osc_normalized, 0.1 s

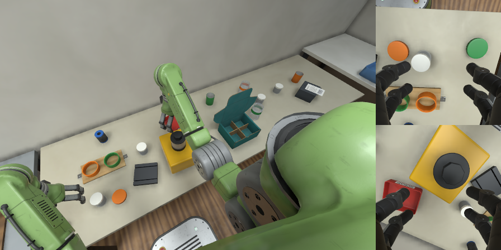R 526 -199 260, 0 -1 -100, -51 86 -1, 80, tips 19 -48 146, 18 48 147, -18 48 147, -18 -48 147. L 421 300 188, 0 0 -100, 0 100 0, 79, tips 18 47 147, 18 -48 147, -18 -48 147, -18 48 147. Base. Camera 96 -35 855, 52 -28 -81, -48 -88 0

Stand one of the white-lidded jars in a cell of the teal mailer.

[0.064, 0.139, -0.068, 0.000, 0.002, -0.101, -0.28, 0.000, 0.000, 0.000, 0.000, 0.000, 0.000, 0.000, 0.000, 0.000, 0.000, 0.000, 0.000, 0.000, 0.000, 0.000, 0.000, 0.000, 0.000, -0.26, 0.000, 0.000, 0.000, 0.000, 0.000, 0.000, 0.000, 0.000, 0.000, 0.000, 0.000, 0.000, 0.000, 0.000, 0.000]
